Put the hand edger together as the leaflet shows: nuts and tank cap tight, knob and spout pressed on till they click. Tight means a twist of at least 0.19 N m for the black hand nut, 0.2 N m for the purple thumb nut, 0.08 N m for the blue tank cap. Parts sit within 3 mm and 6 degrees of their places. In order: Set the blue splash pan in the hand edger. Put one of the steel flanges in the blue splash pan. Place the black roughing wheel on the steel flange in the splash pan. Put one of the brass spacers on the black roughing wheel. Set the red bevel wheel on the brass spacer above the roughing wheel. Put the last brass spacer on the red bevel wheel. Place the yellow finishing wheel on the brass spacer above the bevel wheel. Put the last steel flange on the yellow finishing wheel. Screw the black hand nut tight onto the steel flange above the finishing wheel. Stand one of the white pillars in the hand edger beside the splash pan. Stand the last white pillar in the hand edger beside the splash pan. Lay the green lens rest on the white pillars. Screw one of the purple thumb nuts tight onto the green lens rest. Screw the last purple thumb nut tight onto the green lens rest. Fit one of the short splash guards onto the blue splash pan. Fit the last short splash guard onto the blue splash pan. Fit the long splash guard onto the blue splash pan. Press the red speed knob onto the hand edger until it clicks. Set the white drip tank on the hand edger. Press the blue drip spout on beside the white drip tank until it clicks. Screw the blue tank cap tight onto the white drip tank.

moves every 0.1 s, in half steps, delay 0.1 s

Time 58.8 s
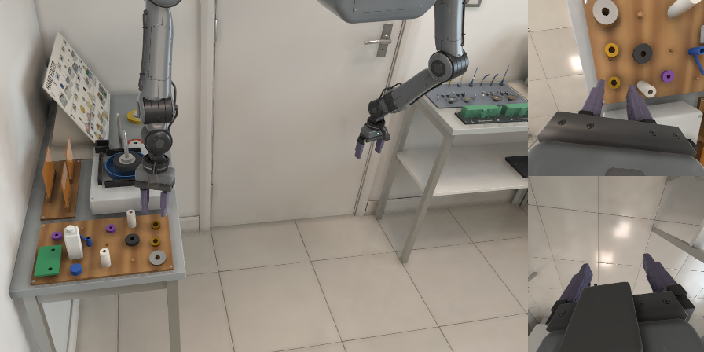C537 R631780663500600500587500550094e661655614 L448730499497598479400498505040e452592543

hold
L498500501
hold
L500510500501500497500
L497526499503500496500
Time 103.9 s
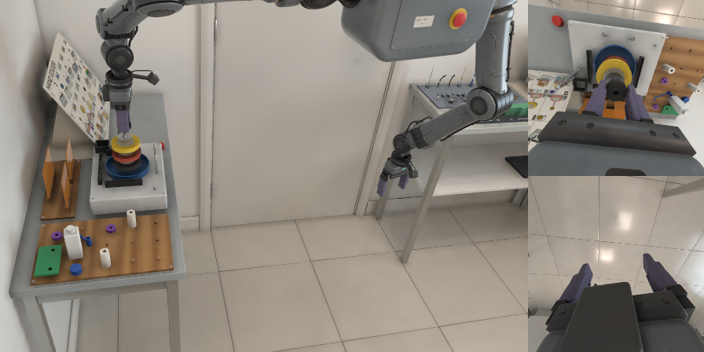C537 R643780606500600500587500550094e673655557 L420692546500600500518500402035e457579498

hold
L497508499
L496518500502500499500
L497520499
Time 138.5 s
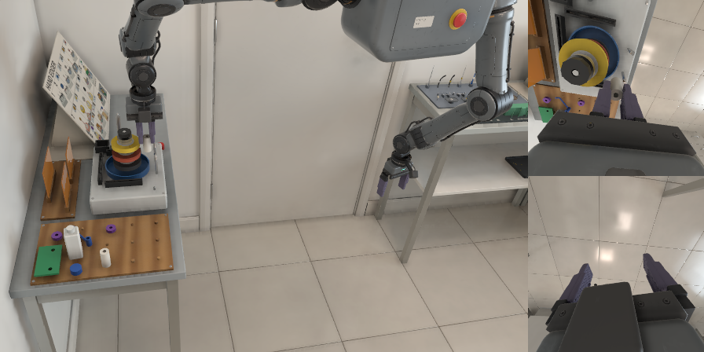C537 R643780606500600500587500550094e674655557 L436700546500600501597500524021e458577496

L507506564
L502520535e496532527
L502518512
hold
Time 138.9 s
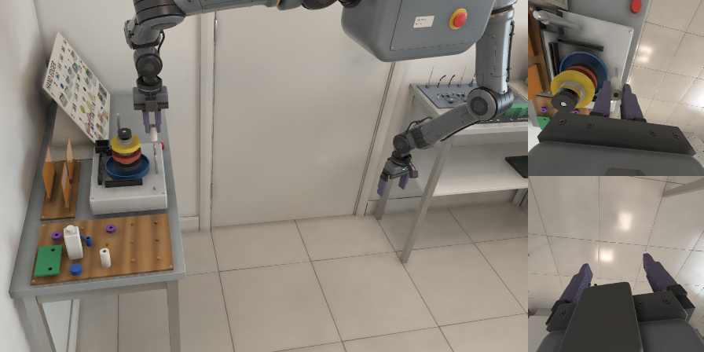C537 R644780606500600500587500550094e674655557 L437702559501600500597499524021e457587503

hold
hold
L501510502
L501522502498500501500
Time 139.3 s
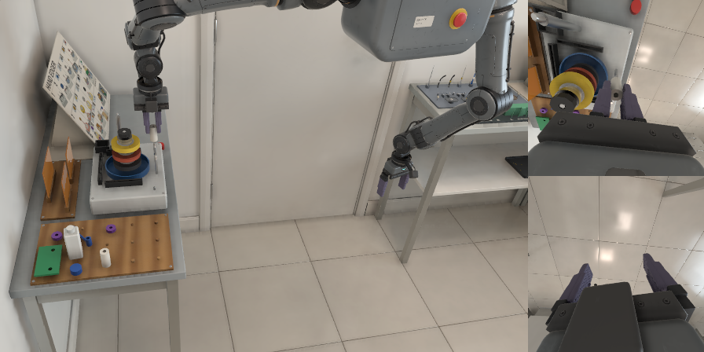C537 R643780606500600500587500550094e673655557 L437702559500600500597499524021e457588503

L502532499
L502538499
L500554500
L500564500
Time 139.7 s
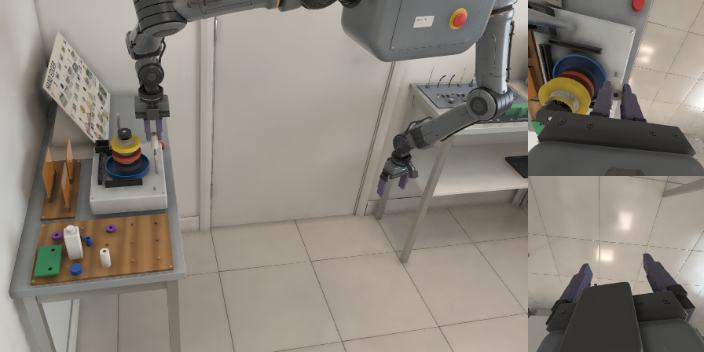C537 R643780606500600500587500550094e673655557 L438710559500600500597500524021e457592505

L500556500
L500538500
L499522498
L498510501501500502511
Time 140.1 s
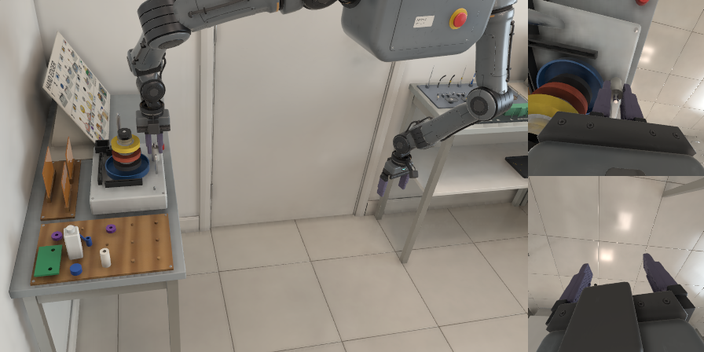C537 R643780606500600500587500550094e674655557 L438721559500600500597500524021e458600509

L500502500
L500502500
hold
hold
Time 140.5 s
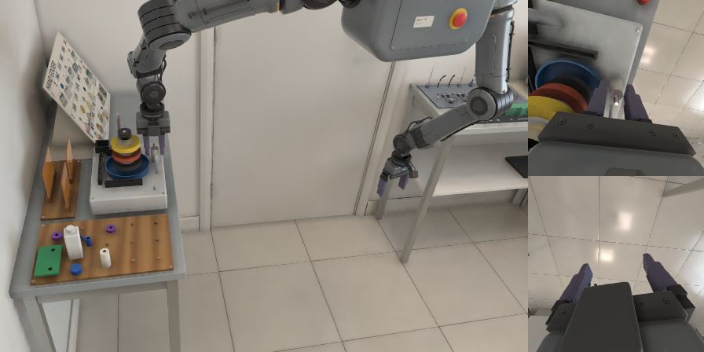C537 R643780606500600500587500550094e673655557 L438722559500600500597500524032e458601509

hold
L500478500
L500452500
L497424499
L497406495
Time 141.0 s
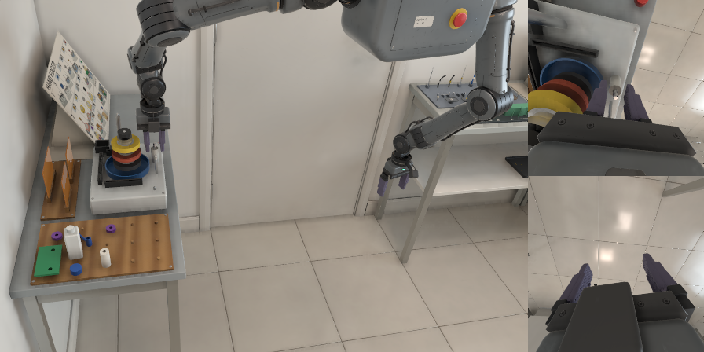C537 R644780606500600500587500550094e674655557 L438717559499600500597501524032e458597507

L495414478
L493436456499500498506
L491464428
L488490405
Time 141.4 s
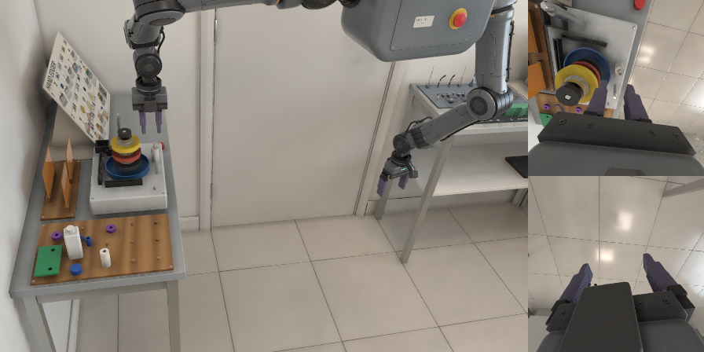C537 R643780606500600500587500550094e673655557 L437699554499600500597501524032e457583500

L485512393
L483528389
L483536387
L483540387
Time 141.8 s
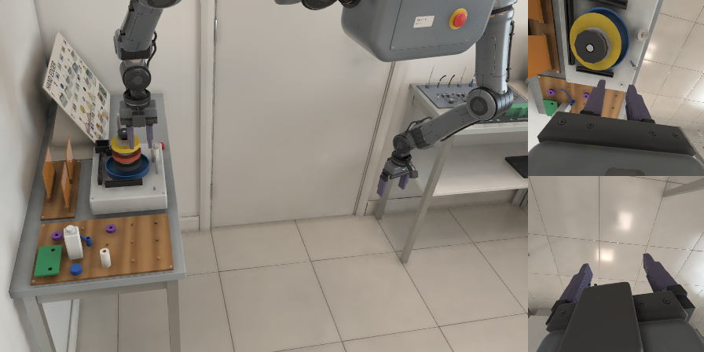C537 R643780606500600500587500550094e673655557 L433700531500600500597500524038e459571493

L483540389
L484540391
L484540391
L485540390
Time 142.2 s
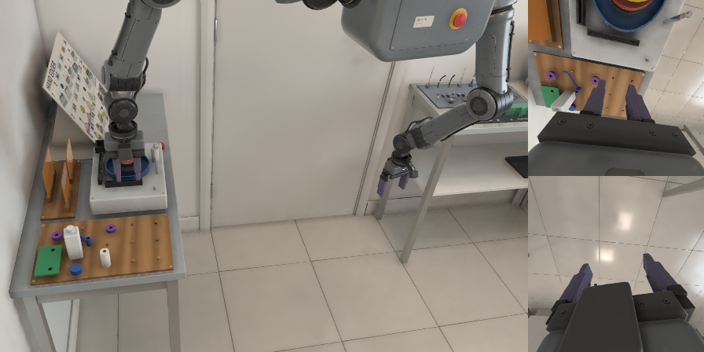C537 R643780606500600500587500550094e674655557 L430709506500600500597500524038e459571492

L484542388
L484542388
L485538393500502500500
L486536399
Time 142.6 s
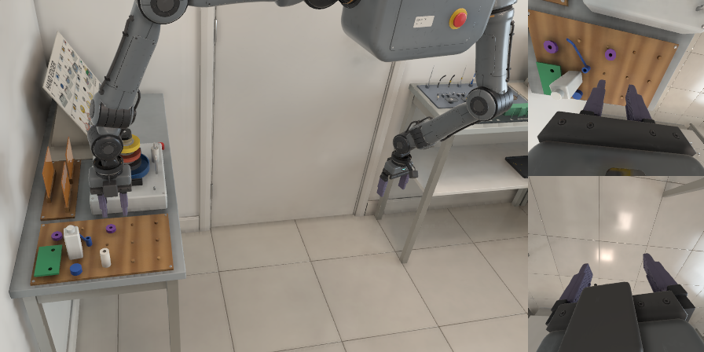C537 R643780606500600500587500550094e674655557 L426720478501600500597500523038e460584492

L489528422
L494520449
L496510475
hold
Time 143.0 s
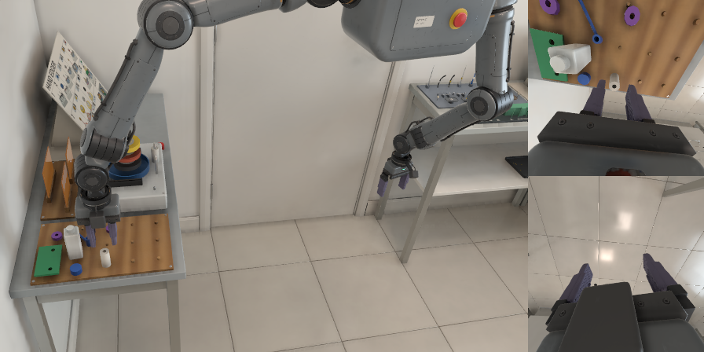C537 R644780606500600500587500550094e674655557 L424725464501600500597499523038e462593491

L497500499
hold
L500502500
L500518500
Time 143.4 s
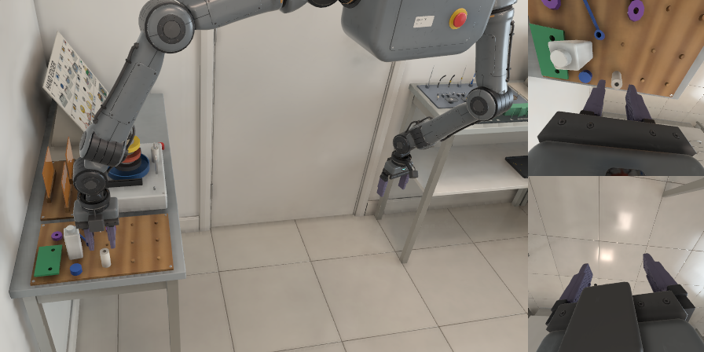C537 R643780606500600500587500550094e673655557 L423725463500600500597500523038e463594491

L500534500501498502500
L503540501
L503536501
L500522500
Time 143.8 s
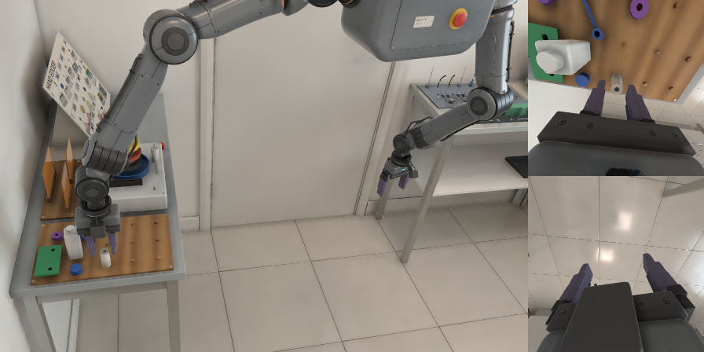C537 R644780606500600500587500550094e673655557 L423731463500600500597500524038e465601491

L500508500
hold
L500500500500500500462
hold
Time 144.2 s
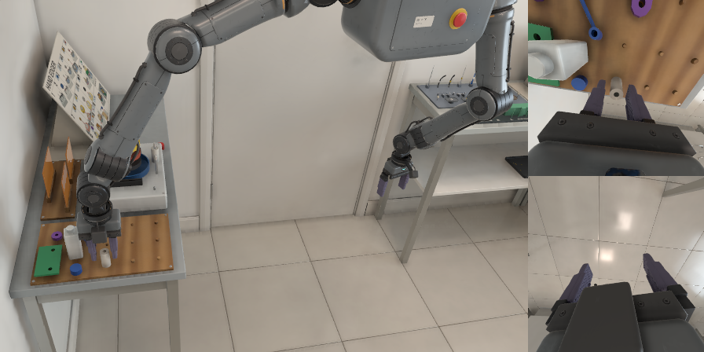C537 R643780606500600500587500550094e674655557 L423734463500600500597500524038e466605491

L500500500
hold
hold
hold
hold
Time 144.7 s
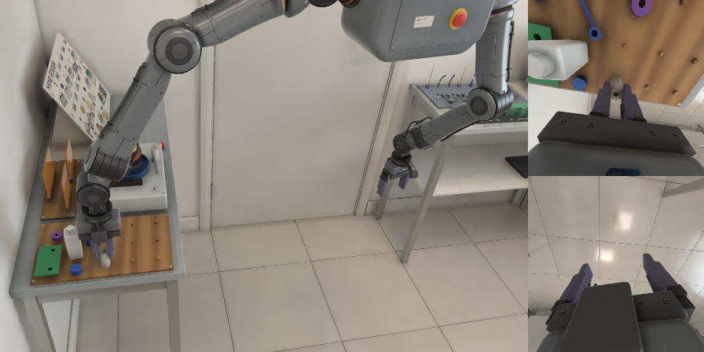C537 R643780606500600500587500550094e673655557 L423734463500600500597500524021e466605491

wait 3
L500478504
L502454512
L504434538
L515428567
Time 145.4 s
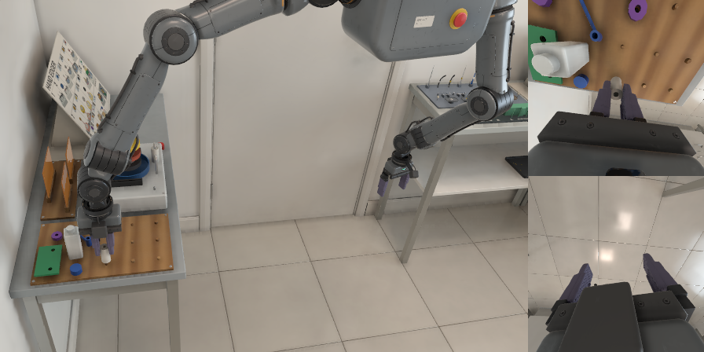C537 R644780606500600500587500550094e674655557 L424729464499600500597501524021e463597491

L521434593
L525448609
L527460617
L527466617
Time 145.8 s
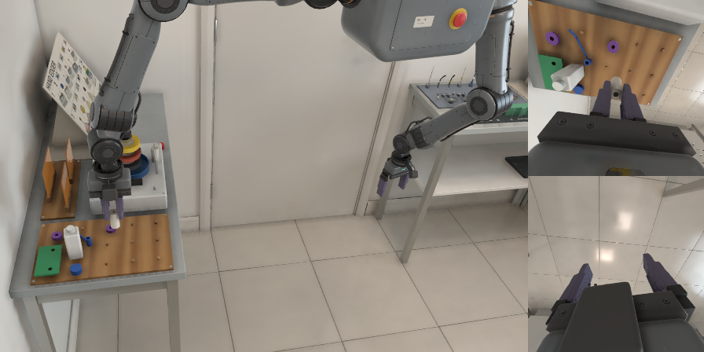C537 R643780606500600500587500550094e673655557 L428715483499600500597501524021e460576492

L526472619e503476496
L526476619e501496497
L526478619
L526478619
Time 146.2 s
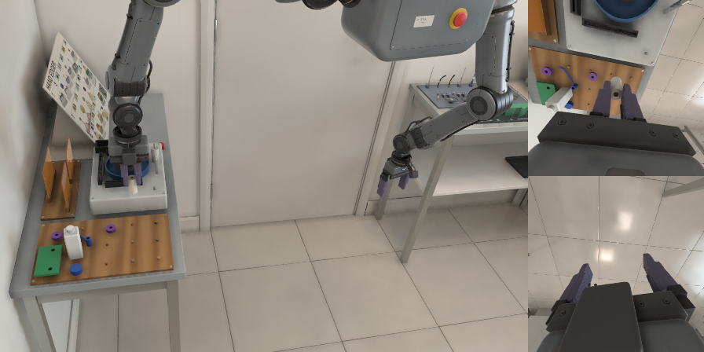C537 R644780606500600500587500550094e673654558 L434708509500600500597500523021e460570491

L527480617
L526480610
L520484586
L513490559500502500500
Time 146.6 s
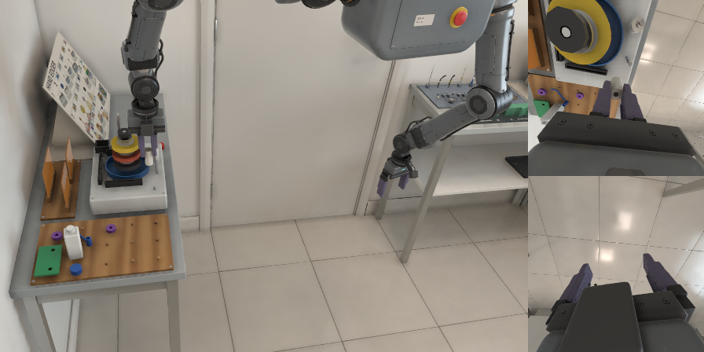C537 R643780606500600500587500550094e673654558 L440704535500600500597500523021e459574494

L507496530
hold
L500500500
hold
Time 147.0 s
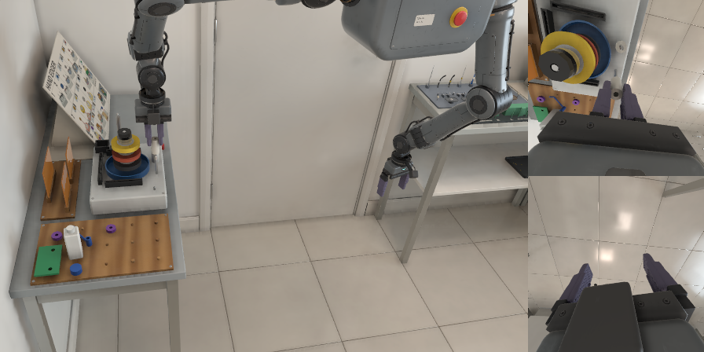C537 R643780606500600500587500550094e673654558 L442702543500600500597500523021e458577496

hold
L499510498
L499522498499500498500
L501532497
L500538500
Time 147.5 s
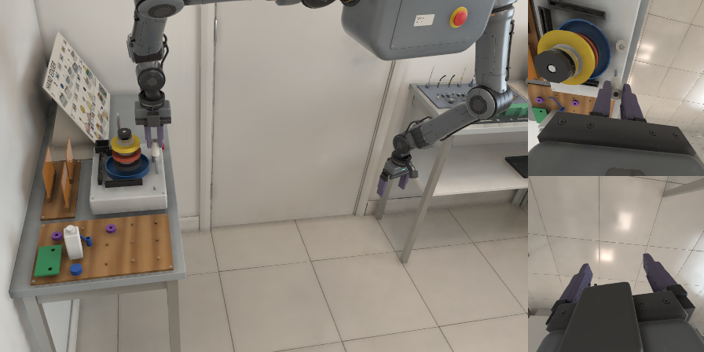C537 R643780606500600500587500550094e673654558 L441705543500600500597500523021e458579497

L500552500
L500562500
L502554499
L500538500
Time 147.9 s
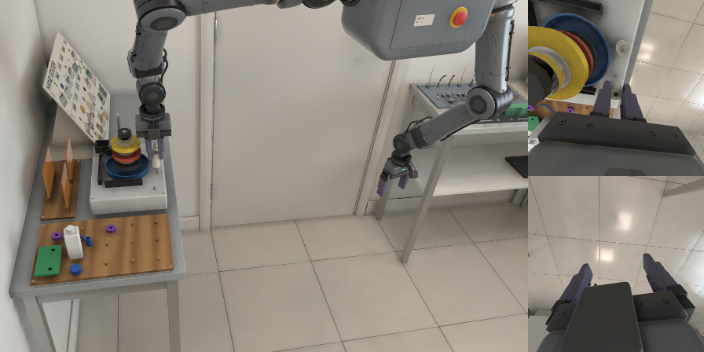C537 R643780606500600500587500550094e673654558 L441716543501600500597499523021e458587500

L499520498
L500508500500500500511
hold
L500502500
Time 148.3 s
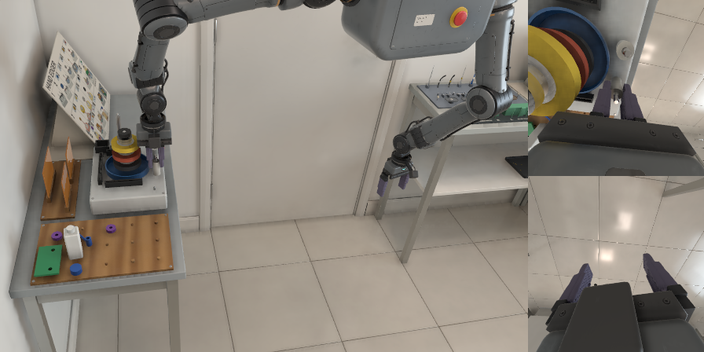C537 R643780606500600500587500550094e673654558 L441721543500600500597500523021e458591502

hold
hold
hold
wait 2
L500480500
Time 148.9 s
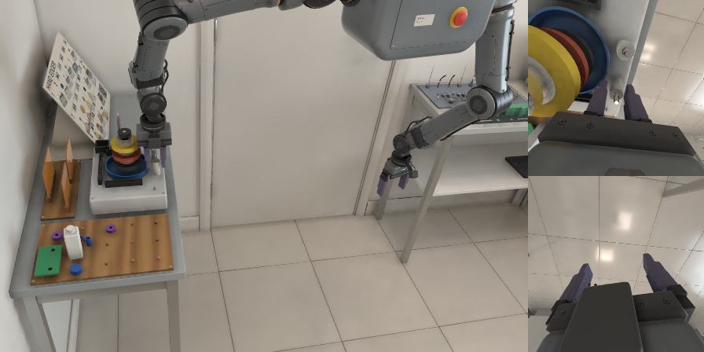C537 R643780606500600500587500550094e673654558 L441721543500600500597500523032e458592502

L500456500
L497428499
L500412500
L500424500
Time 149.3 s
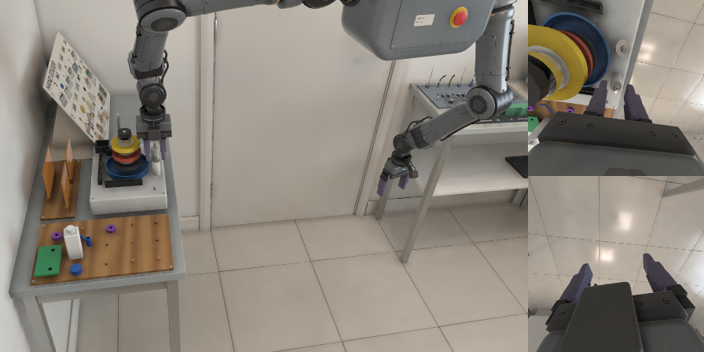C537 R643780606500600500587500550094e673654558 L441712543500600500597500523032e458584499

L500448500
L502474499
L501492502
hold
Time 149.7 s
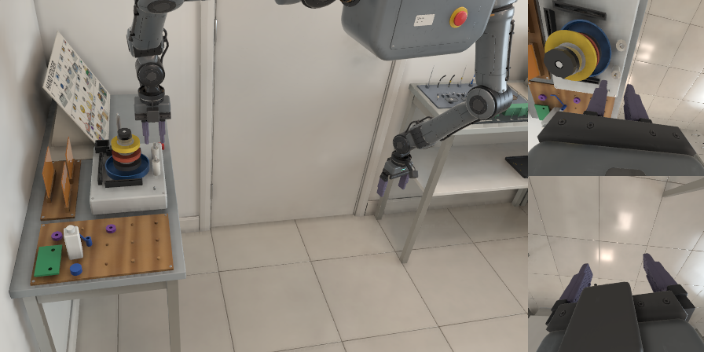C537 R643780606500600500587500550094e673654558 L442700543500600500597500523032e458575495

hold
hold
B491501500
B479504500
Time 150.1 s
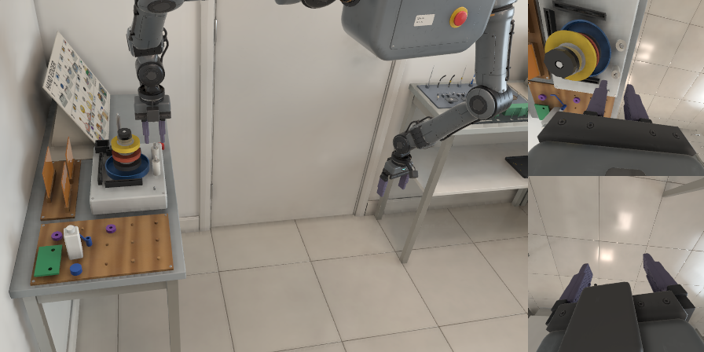C537 R643780606500600500587500550094e673654558 L442700543500600500597500523032e458575495

B471505501
B475504501
B488502500
hold
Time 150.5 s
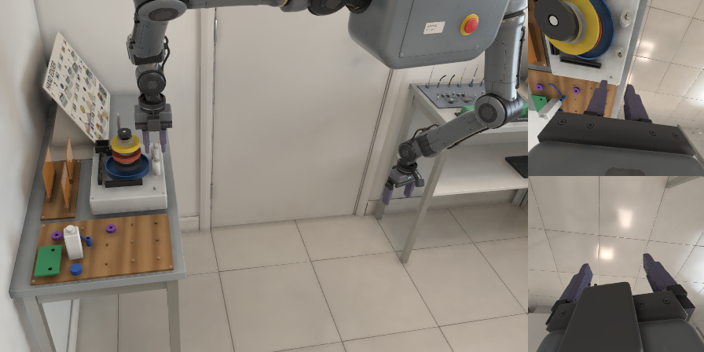C537 R646780594500600500587500550094e676654548 L444700531500600499597500523032e461575485

hold
hold
hold
hold
